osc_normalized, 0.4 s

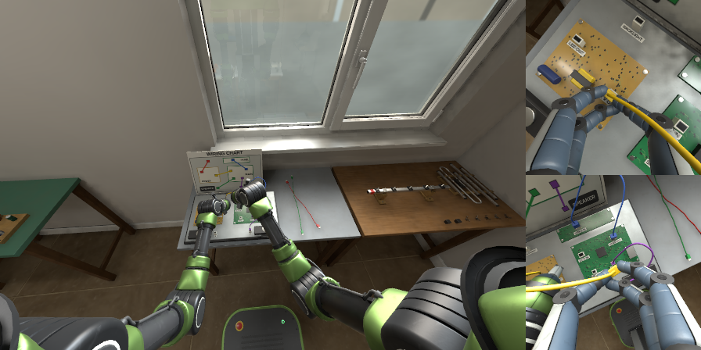R 572 28 959, 34 -19 -92, -33 -94 7, 0, tips 0 -10 145, 12 13 147, -12 -5 141. L 618 197 819, 29 30 -91, 56 -82 -9, 0, tips 0 6 142, 12 -16 148, -12 4 141. Base. Camera 111 -5 1668, 67 -5 -74, -7 -100 0

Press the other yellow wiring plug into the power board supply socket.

[0.000, 0.000, 0.000, 0.000, 0.000, 0.000, 1.00, 0.000, 0.000, 0.000, 0.000, 0.000, 0.000, 0.000, 0.000, 0.000, -0.002, 0.002, -0.037, -0.009, -0.005, 0.028, 1.00, 0.000, 0.000, 0.000, 0.000, 0.000, 0.000, 0.000, 0.000, 0.000, 0.000, 0.000, 0.000]
